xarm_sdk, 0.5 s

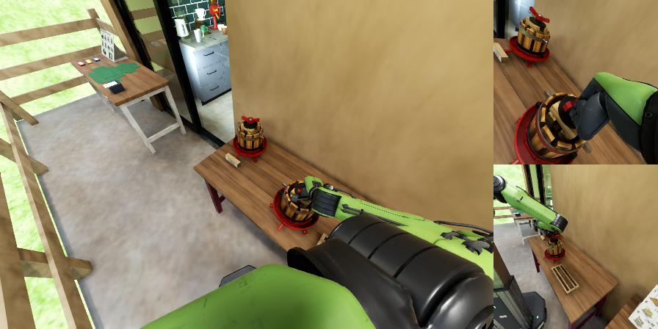R 322 -373 279, 9 -2 -100, 78 -63 8, 0, tips 21 44 81, 18 46 124, 6 44 74, -10 40 66. Base. Head -23 53. Camera 118 -29 899, 56 -24 -79, -39 -92 0
arm.set_servo_cartesian([321.9, -372.5, 279.4, 175.2, -2.4, 51.3])
arm.set_gripper_position(0)
arm.move_thumb(21.2, 44.2, 80.5)
arm.move_index(17.5, 46.0, 123.8)
arm.move_middle(6.3, 43.7, 74.3)
arm.move_ring(-10.3, 40.3, 66.2)
base.move(0.0, 0.0, 0.0)
head.move(-22.9, 52.7)

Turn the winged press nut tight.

arm.set_servo_cartesian([374.4, -386.8, 278.5, 169.9, -2.5, 62.8])
arm.move_thumb(22.1, 44.8, 80.9)
arm.move_index(17.3, 45.1, 123.2)
arm.move_middle(6.6, 43.8, 74.7)
arm.move_ring(-10.4, 40.3, 66.1)
base.move(-0.1, 0.0, 0.0)
